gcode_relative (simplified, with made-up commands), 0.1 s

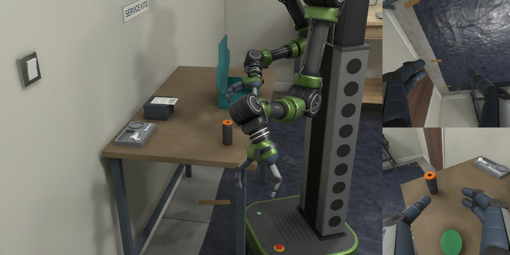R 304 -27 938, 74 47 -48, 57 -82 8, 59, tips 0 -39 145, 12 38 146, -12 38 146. L 420 550 894, 18 13 -98, -70 71 -3, 79, tips 0 48 146, 12 -48 147, -12 -48 147. Base. Camera 789 1547 1596, -16 -89 -43, -98 20 -4

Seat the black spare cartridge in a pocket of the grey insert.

T1 G91 G1 X4.0 Y12.9 Z-10.2 A1.9 B-0.9 C0.9 S59.9
T2 G91 G1 X0.0 Y0.0 Z0.0 A0.0 B0.0 C0.0 S79.7
